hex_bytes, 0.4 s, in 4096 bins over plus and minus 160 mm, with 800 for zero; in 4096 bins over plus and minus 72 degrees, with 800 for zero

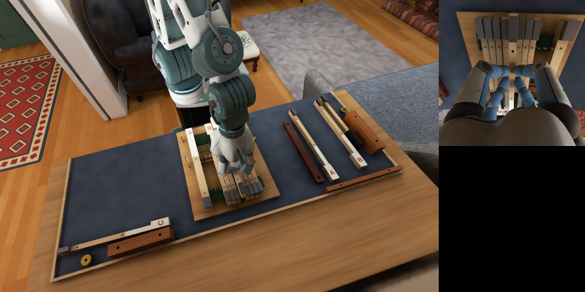R 5 533 296, 0 100 0, -88 0 47, 16, tips 0 -17 156, 18 0 156, 0 18 156, -18 0 156. Base. Camera 621, -5 83 56, 100 6 0

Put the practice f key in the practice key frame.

80080386E800800800FE58007FF8007F28007FE800800800800800800800800800
